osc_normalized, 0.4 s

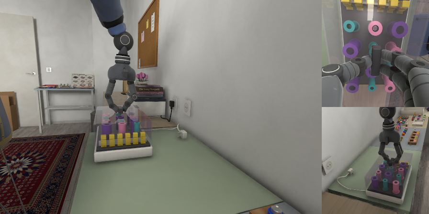R 624 -31 162, -5 0 -100, -100 1 5, 11, tips 0 -16 175, 15 17 177, -15 17 177. Base. Camera 556 -750 301, 32 93 -18, 95 -32 4

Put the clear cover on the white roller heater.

[0.020, -0.011, -0.072, -0.011, 0.015, -0.015, 1.00, 0.000, 0.000, 0.000, 0.000, 0.000, 0.000, 0.000, 0.000, 0.000, 0.000, 0.000, 0.000]
